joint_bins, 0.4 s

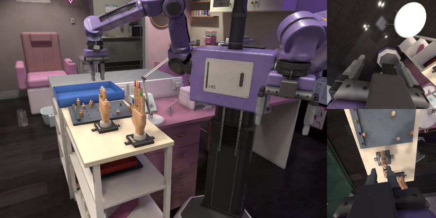R joints 153 -9 -58 107 53 -81 78, 362 -507 233, 0 0 -100, -86 51 0, 30. L joints 152 36 34 96 -16 -95 60, 504 248 244, 0 0 -100, 0 -100 0, 94. Torso joints 734. Base. Camera 1115 268 475, -81 -47 -35, -51 86 2

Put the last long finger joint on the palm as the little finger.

113 177 112 103 119 146 96 81 128 128 128 128 128 128 128 255 128 128 128 128
